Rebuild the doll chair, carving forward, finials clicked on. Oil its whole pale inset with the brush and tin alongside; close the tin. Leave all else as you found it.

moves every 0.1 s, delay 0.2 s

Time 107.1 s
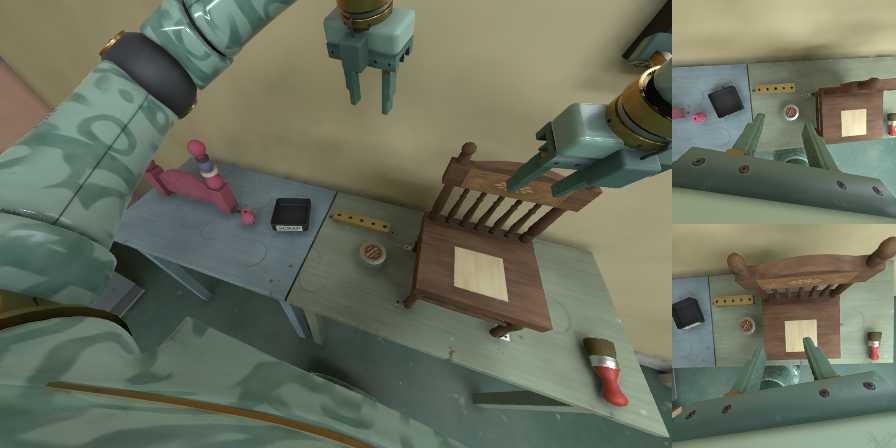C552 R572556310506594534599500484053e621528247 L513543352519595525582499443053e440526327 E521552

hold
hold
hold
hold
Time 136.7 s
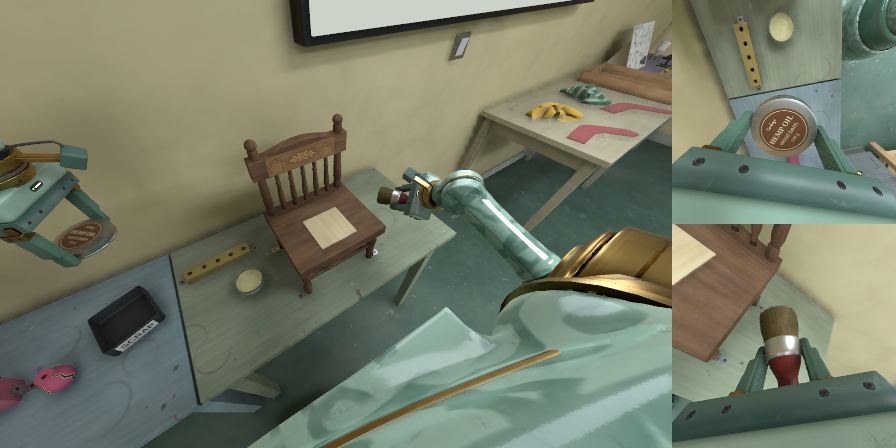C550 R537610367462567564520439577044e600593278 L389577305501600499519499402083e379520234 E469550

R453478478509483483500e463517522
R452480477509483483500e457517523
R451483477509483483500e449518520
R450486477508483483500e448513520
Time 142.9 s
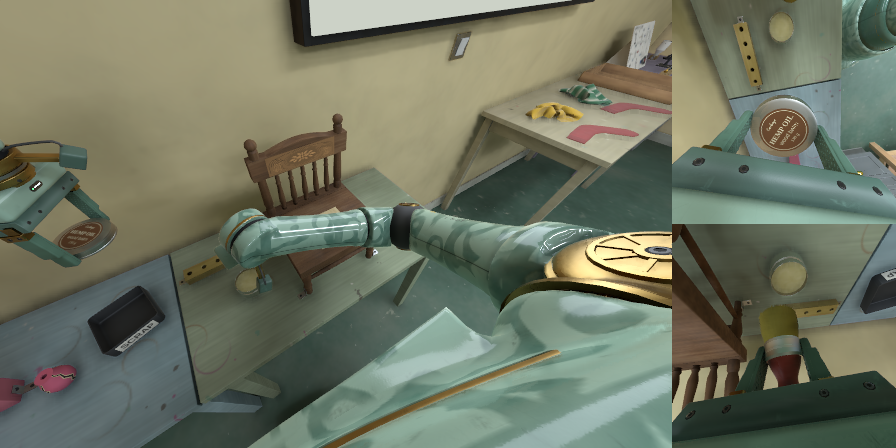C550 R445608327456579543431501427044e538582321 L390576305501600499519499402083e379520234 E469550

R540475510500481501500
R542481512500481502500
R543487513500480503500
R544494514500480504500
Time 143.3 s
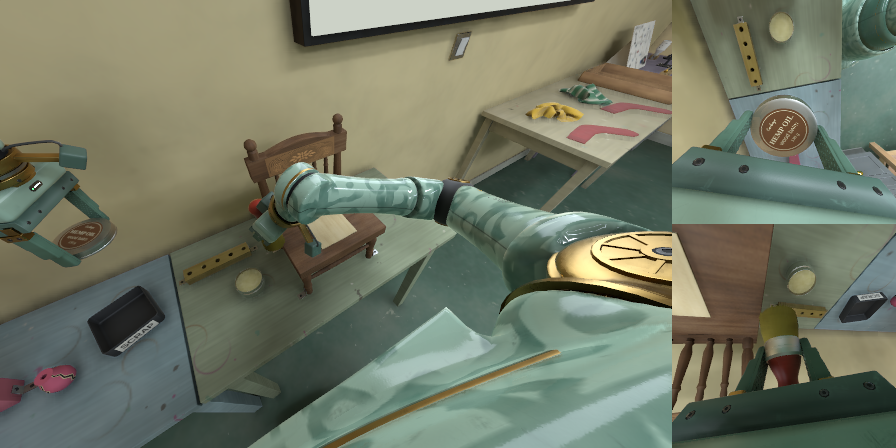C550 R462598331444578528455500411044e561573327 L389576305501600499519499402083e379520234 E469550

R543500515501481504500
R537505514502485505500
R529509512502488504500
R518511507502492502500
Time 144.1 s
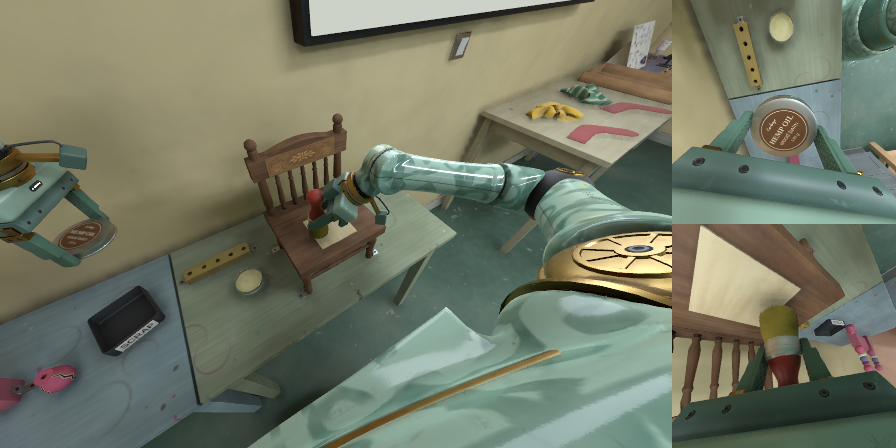C550 R484602339432573509487500401044e592565318 L389576305501600499519499402083e379520234 E469550

hold
hold
hold
hold
hold
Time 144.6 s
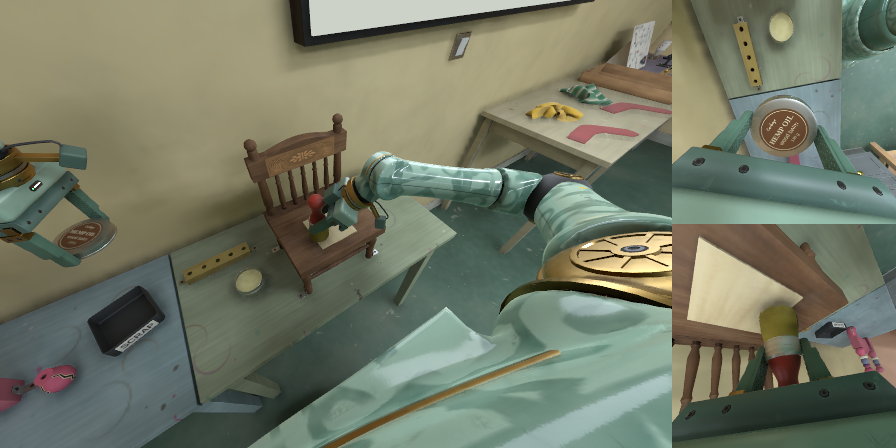C550 R484604339432573509487501401044e592566318 L389576305501600499519499402083e379520234 E469550

hold
R500499500
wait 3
R500500500
R499502500
R499504500
R499504501
R499504501
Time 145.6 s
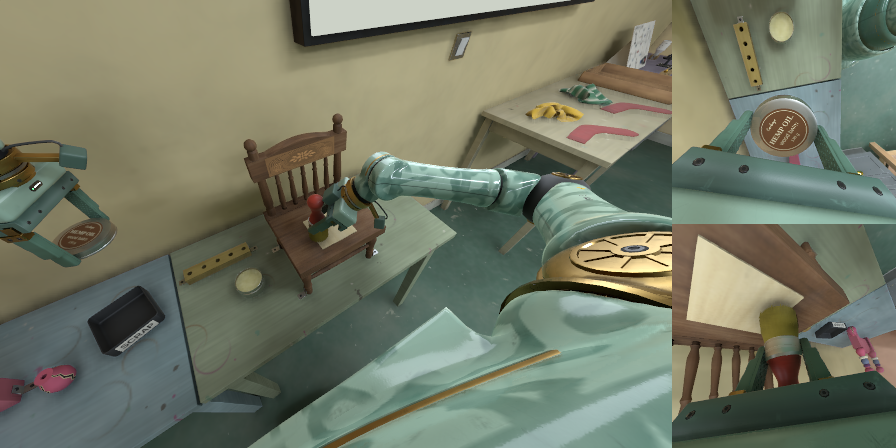C550 R484605339432573509487501401044e592567318 L389576305501600499519499402083e379520234 E469550

R499504501
R500504500
R500499500
R501499499
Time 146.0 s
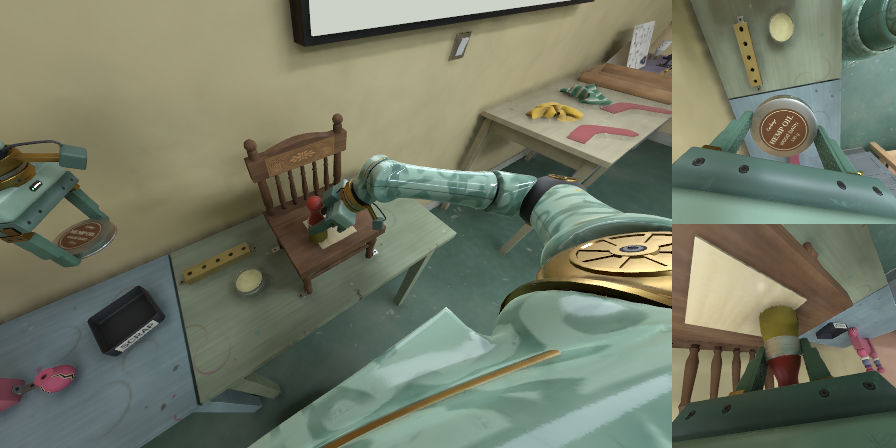C550 R483607340432572510487501401044e591567318 L389576305501600499519499402083e379520234 E469550

hold
hold
hold
hold
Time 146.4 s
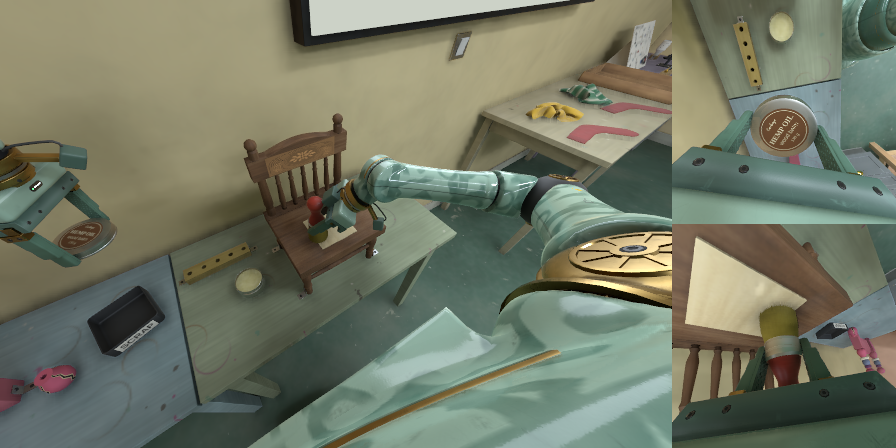C550 R484607340432573509487501401044e591567318 L389576305501600499519499402083e379520234 E469550

R500500500
R500501500
R501503499
R504504494
R509503487500500499500
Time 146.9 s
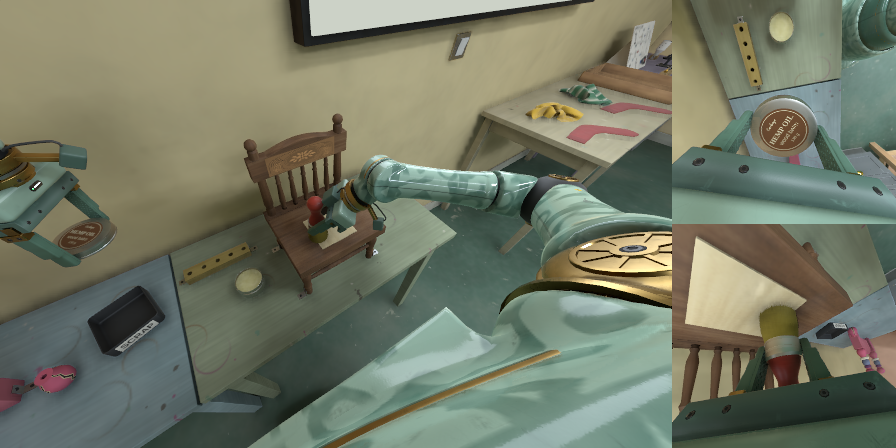C550 R483607340432572510487501401044e591567318 L389576305501600499519499402083e379520234 E469550

R516503489
R523503498
R526503507
R526503514
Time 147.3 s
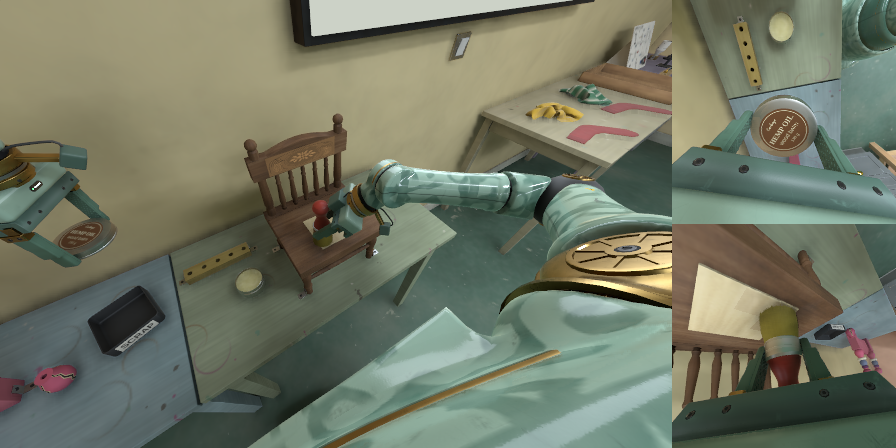C550 R489607337432572510487501401044e597564315 L389576305501600499519499402083e379520234 E469550

R526502517
R526502517
R519502519
R510502522
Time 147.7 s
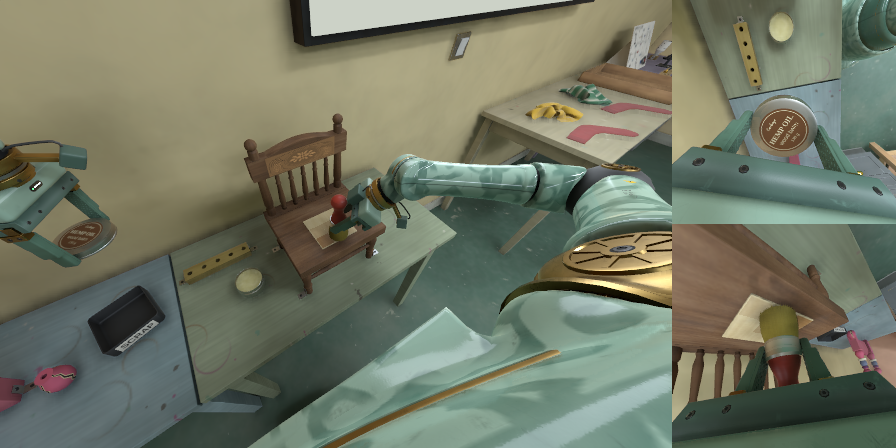C550 R500607343432572510487501401044e604557312 L389576305501600499519499402083e379520234 E469550

R498502522
R487502520
R480502508
R476503494
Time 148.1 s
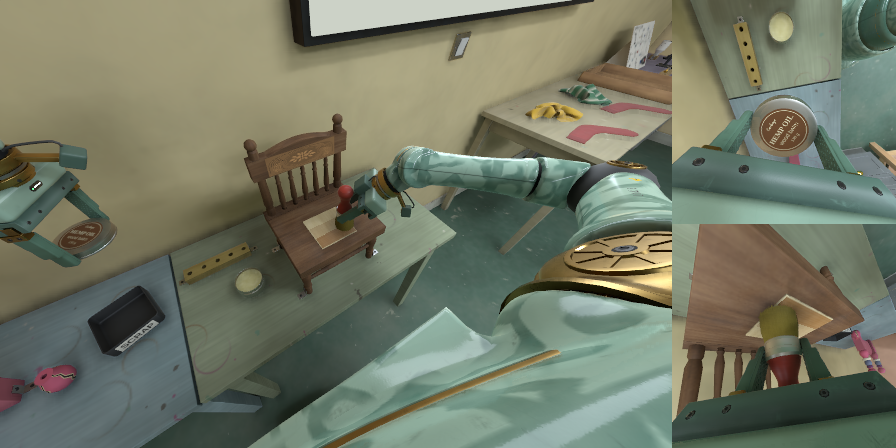C550 R499607352432573509487501401044e601559314 L389576305501600499519499402083e379520234 E469550

R475503485
R475503483
R475503483
R474503484
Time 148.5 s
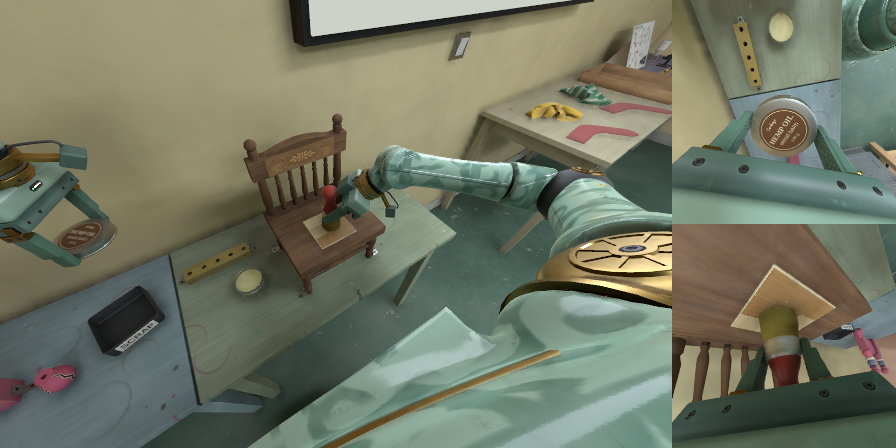C550 R489607348432573510487501401044e594564317 L389576305501600499519499402083e379520234 E469550

R476503494
R479503508
R488503519
R499503522
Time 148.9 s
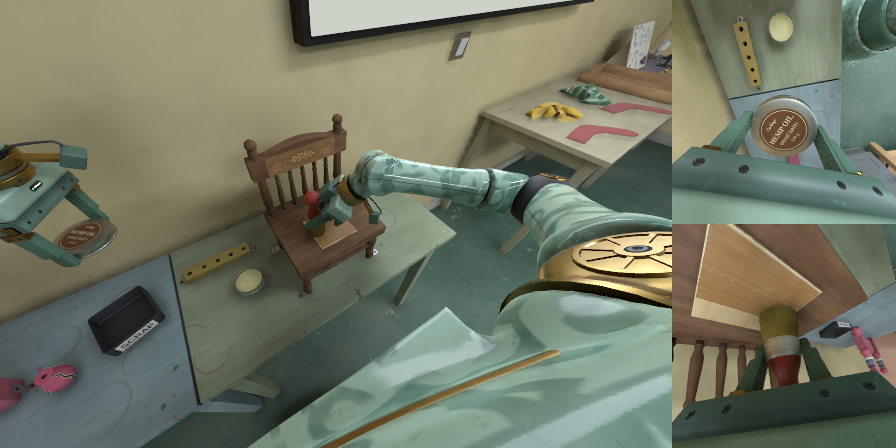C550 R480607346432573510487501401044e586569320 L389576305501600499519499402083e379520234 E469550

R511503522
R520503520
R525503518
R526503516
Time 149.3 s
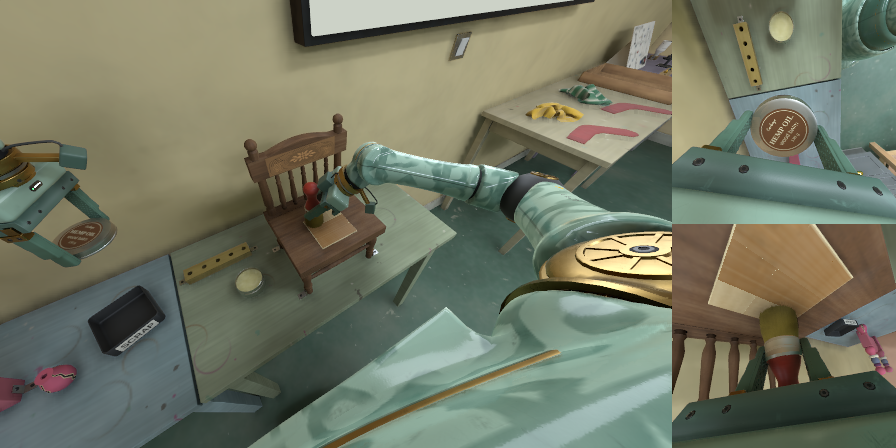C550 R483607355432572509487501401044e587568321 L390576305501600499519499402083e379520234 E469550

R526503513
R526502508
R523502498
R518503488
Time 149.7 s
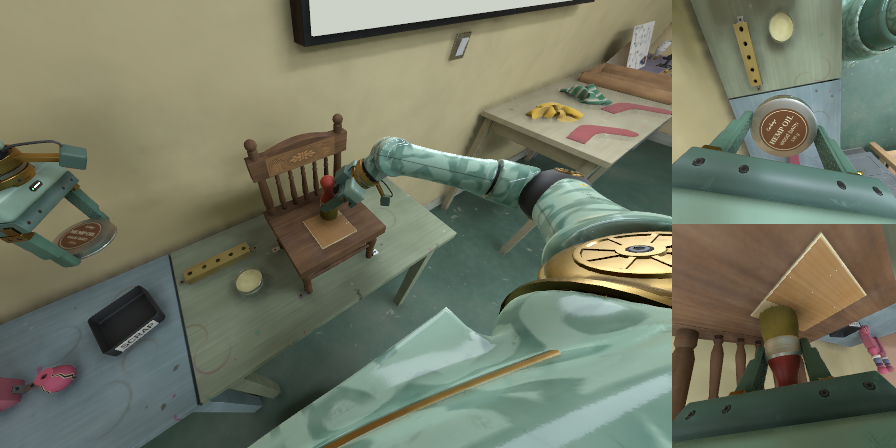C550 R493607360432572510487501401044e593564318 L390576305501600499519499402083e379520234 E469550

R511503487
hold
hold
hold
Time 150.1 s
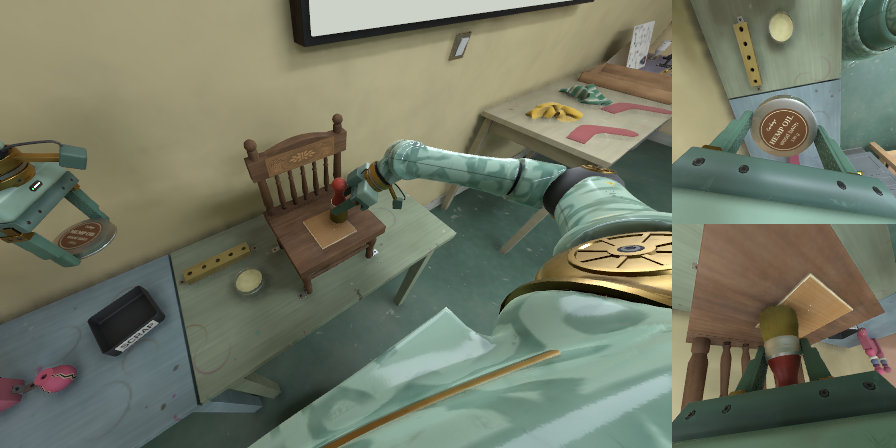C550 R498607356432572510487501401044e598561316 L389576305501600499519499402083e379520234 E469550

hold
Re499507498
Re498515495
Re496522492
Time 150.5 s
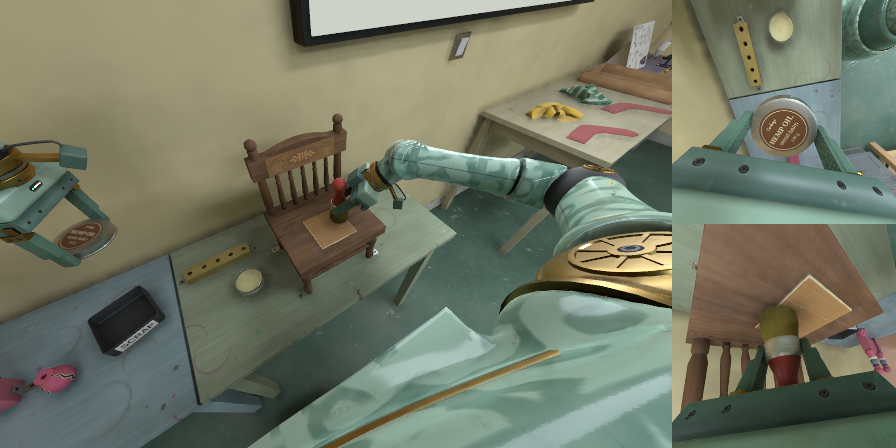C550 R498607356432572510487501401044e598562315 L389576305501600499519499402083e379520234 E469550

R500502499e494526491
Re492528490
Re490530489
Re487531487
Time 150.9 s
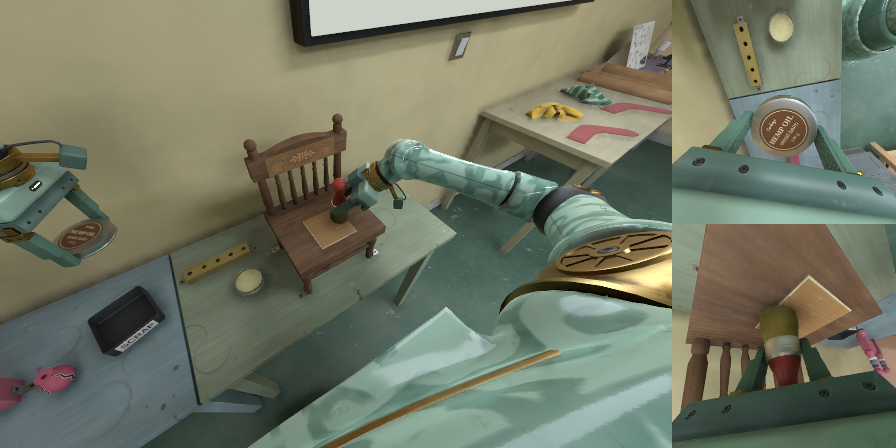C550 R498607356432573509487501401044e596571312 L390576305501600499519499402083e379520234 E469550

Re484532486
Re481532486
R500497500e483526489
R500487501500501500500e491510498
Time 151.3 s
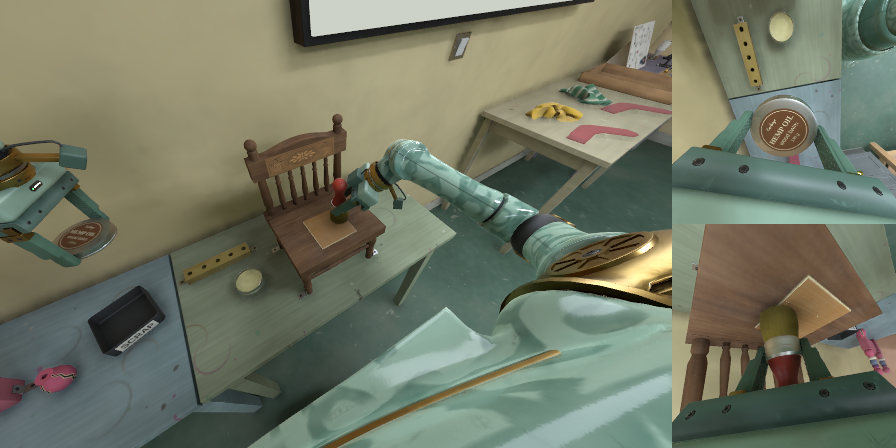C550 R498607356432573509487501401044e590584307 L389577305501600499519499402083e379520234 E469550

R504479504498505502500
R514479507493512505500
R524483510488518507500
R529489512484521509500
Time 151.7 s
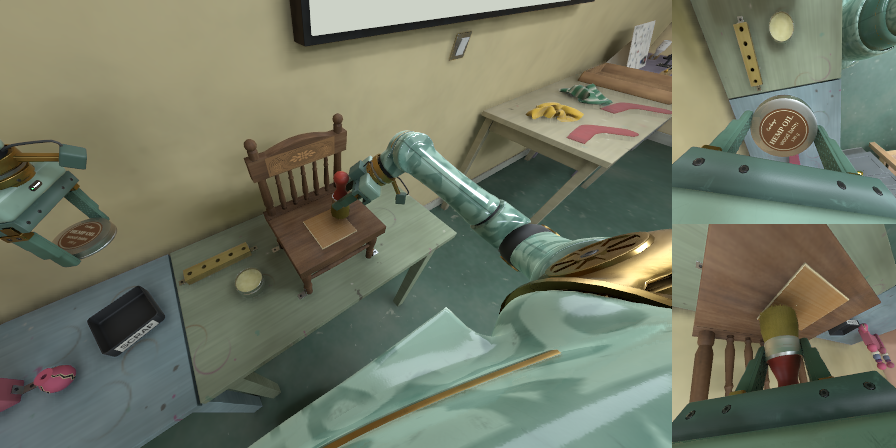C550 R500600358431571512479496402044e590585306 L390576305501600499519499402083e380520234 E469550

R530494513483523510500e520496484
R530497513482524510500e517499482
R529499512482524510500
R529502511481523510500
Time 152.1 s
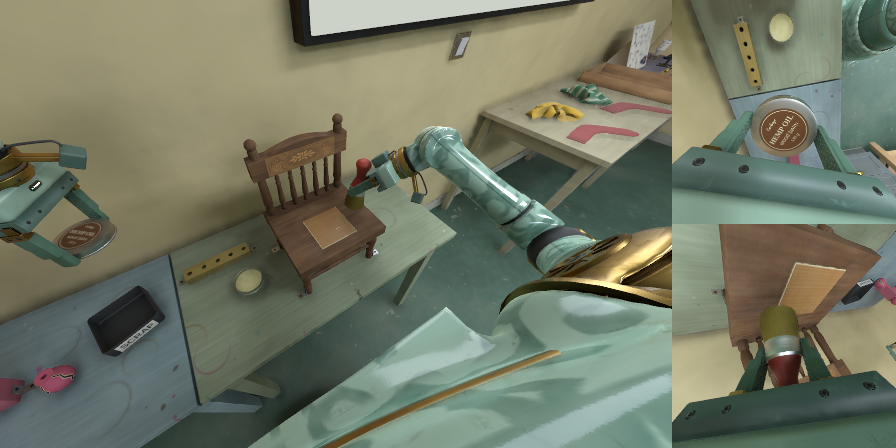C550 R513597363426565519451468419044e599582300 L389576305501600499519499402083e379520234 E469550

R528506511481523511500
R527508511481523511500
R526509510481523511500e506506483
R525510509481522511500e504506484
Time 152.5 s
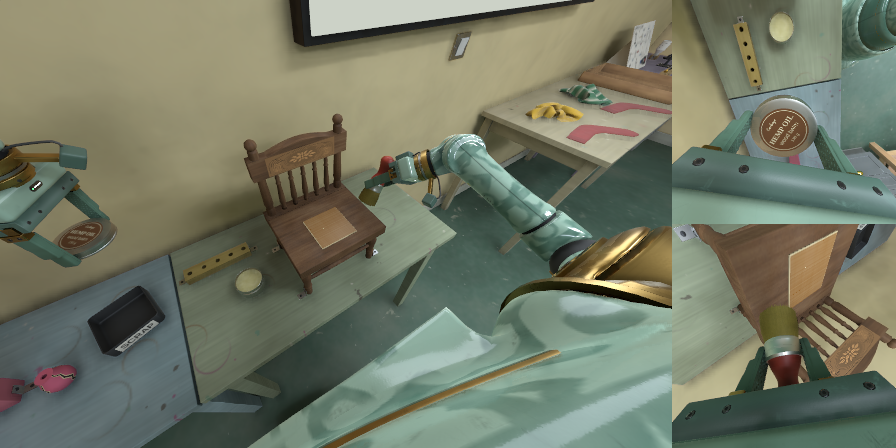C550 R525599368424559527436440452044e604582293 L389577305501600499519499402083e379520234 E469550

R525512509481522511500e504505485
R524514509481522511500
R524515508481522511500
R523516508481521512500
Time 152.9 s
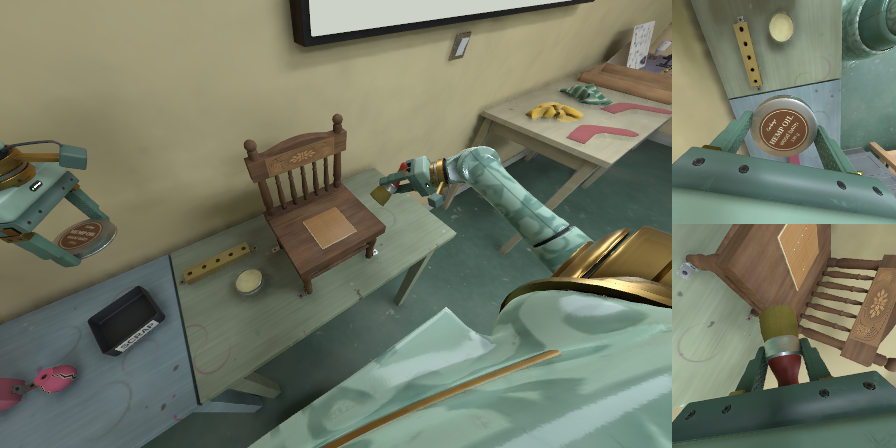C550 R535604372425555536439421493044e606584286 L389576305501600499519499402083e379520234 E469550

R523518508481521512500
R522518507481522512500
R521519507481522512500
R521520506481522513500
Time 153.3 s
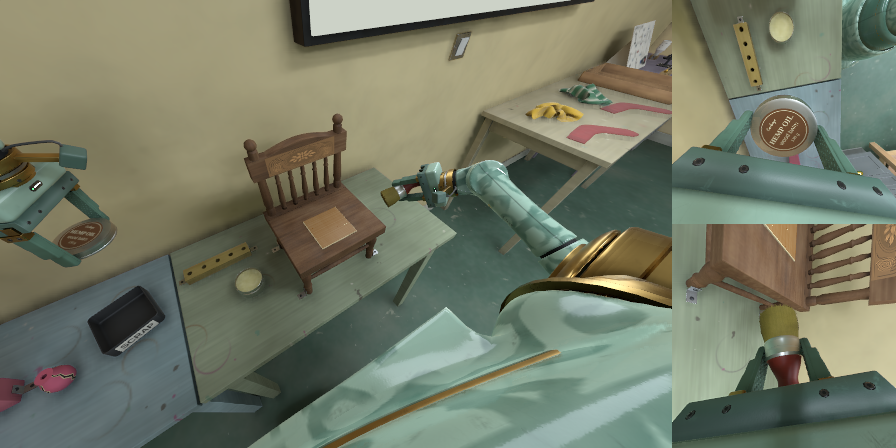C550 R545612375428553544459416534044e607586282 L389576305501600499519499402083e379520234 E469550

R520521506482522513500
R520521506482521512500e497506494
R519522506482521512500e497505496
R518522505482522513500
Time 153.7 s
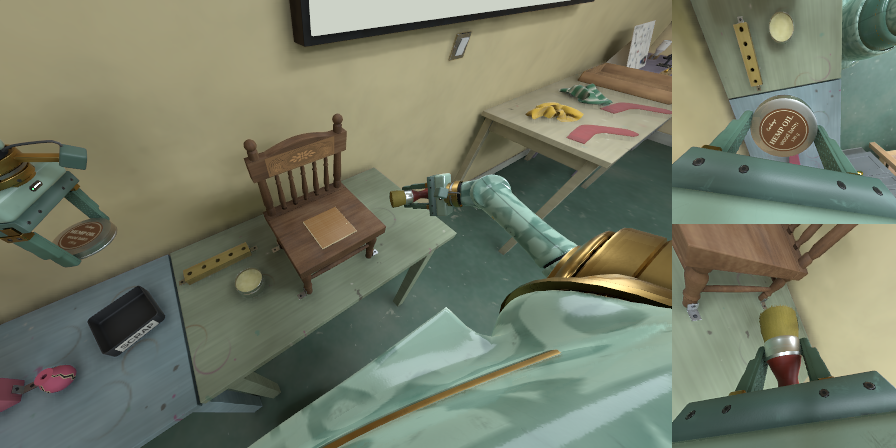C550 R554621378433553552490425565044e606587279 L389576305501600499519499402083e379520234 E469550

R518523504482522513500
R518523504482522513500
R517523505482523513500
R516523504483523513500
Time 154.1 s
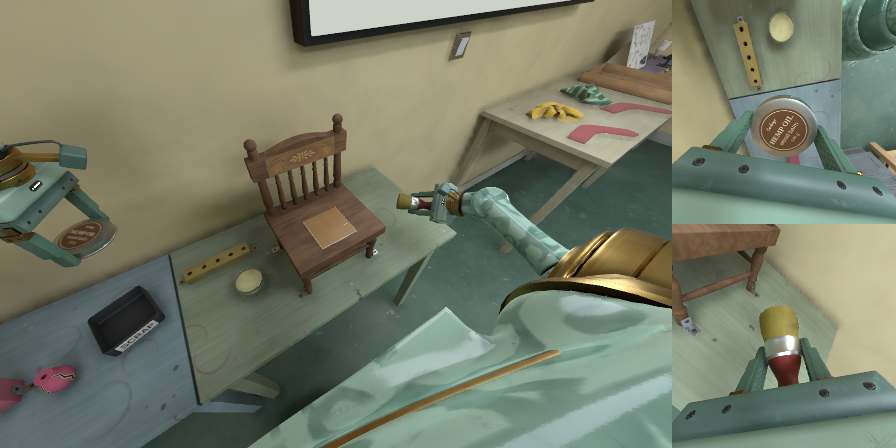C550 R562631381440555558528446580044e606588278 L389576305501600499519499402083e379520234 E469550

R516523504483523513500
R515523503483523513500
R514522503484522513500
R512521502486521512500
